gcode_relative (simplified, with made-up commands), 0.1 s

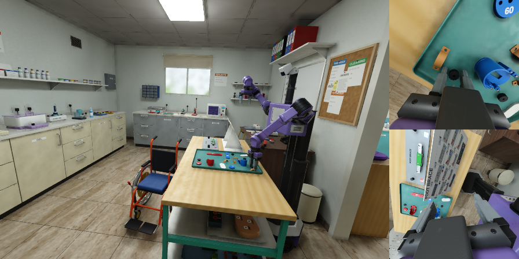R 361 -200 462, 0 0 -100, -94 -35 0, 94. L 426 306 19, 0 -1 -100, 36 -93 1, 34. Base. Camera 931 1391 523, -5 -97 -22, -100 4 5

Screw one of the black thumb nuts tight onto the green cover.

T2 G91 G1 X0.0 Y0.0 Z0.0 A0.0 B0.0 C0.0 S0.0
